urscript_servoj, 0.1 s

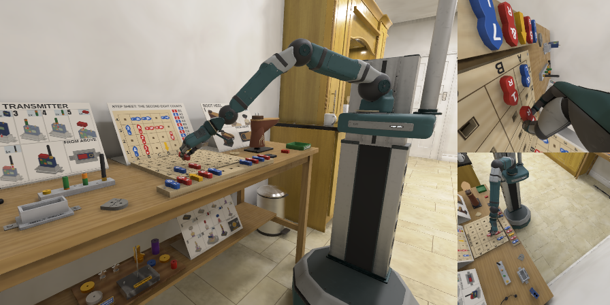R joints 42 63 74 -11 -57, 613 -523 43, 0 -68 -73, 100 0 1, 6, tips 15 32 124, 16 60 125, 7 45 63. Torso joints 672. Base. Camera 1166 223 250, -72 -66 -21, -68 74 1
servoj([0.7309, 1.0993, 1.2873, -0.1930, -0.9897])
rq_move(240)
set_thumb([0.015, 0.032, 0.124])
set_index([0.016, 0.060, 0.125])
set_middle([0.007, 0.045, 0.063])
set_torso([0.672])
set_base([0.000, 0.000, 0.0000])

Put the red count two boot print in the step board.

servoj([0.7306, 1.1299, 1.2819, -0.2357, -0.9857])
rq_move(255)
set_thumb([0.016, 0.041, 0.121])
set_index([0.017, 0.051, 0.122])
set_base([0.000, 0.000, -0.0001])
